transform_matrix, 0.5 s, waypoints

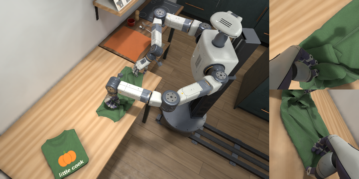R 505 12 826, 1 0 -100, 91 41 1, 44, tips 15 18 125, 21 76 126, 4 77 125, -12 77 122, -27 79 109. L 661 287 848, -50 19 -85, -79 30 53, 0, tips 15 -39 125, 22 -53 126, 4 -52 126, -13 -47 122, -28 -49 109. Base. Camera 610 894 1917, -5 -56 -83, -100 -1 7
right matrix: -0.413 0.911 0.014 0.505 0.911 0.413 0.004 0.012 -0.002 0.015 -1.000 0.826; gripper: 0.044; thumb: 0.015 0.018 0.125; index: 0.021 0.076 0.126; middle: 0.004 0.077 0.125; ring: -0.012 0.077 0.122; little: -0.027 0.079 0.109
left matrix: -0.353 -0.791 -0.500 0.661 -0.936 0.299 0.188 0.287 0.000 0.534 -0.846 0.848; gripper: 0.000; thumb: 0.015 -0.039 0.125; index: 0.022 -0.053 0.126; middle: 0.004 -0.052 0.126; ring: -0.013 -0.047 0.122; little: -0.028 -0.049 0.109
base: 0.000 0.000 0.000

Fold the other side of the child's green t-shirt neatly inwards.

right matrix: -0.412 0.911 0.015 0.505 0.911 0.412 0.005 0.012 -0.002 0.015 -1.000 0.817; thumb: 0.015 0.017 0.125; index: 0.021 0.077 0.126
left matrix: -0.353 -0.791 -0.500 0.661 -0.936 0.299 0.189 0.287 0.000 0.534 -0.845 0.848; thumb: 0.019 -0.071 0.109; index: 0.019 -0.035 0.118; middle: 0.004 -0.043 0.121; ring: -0.013 -0.048 0.122; little: -0.028 -0.050 0.109
